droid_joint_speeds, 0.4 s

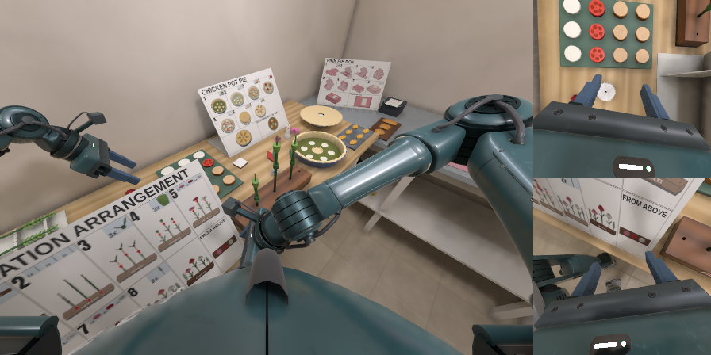R joints 93 20 -110 131 -121 49 39, 272 59 120, 7 50 -87, 99 -13 1, 79. L joints 99 79 -105 95 -67 62 -46, 478 384 177, 28 -41 -87, -82 -57 0, 69. Torso joints 455. Base. Head 0 46. Camera 110 0 534, 70 0 -72, 0 -100 0

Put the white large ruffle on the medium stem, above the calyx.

[0.00, 0.00, 0.00, 0.00, 0.00, 0.00, 0.00, 0.29, -0.48, -0.10, -0.07, -0.54, 0.36, -0.24, -0.87, 0.30, 0.000, 0.000, 0.000, 0.000, 0.00, 0.00]
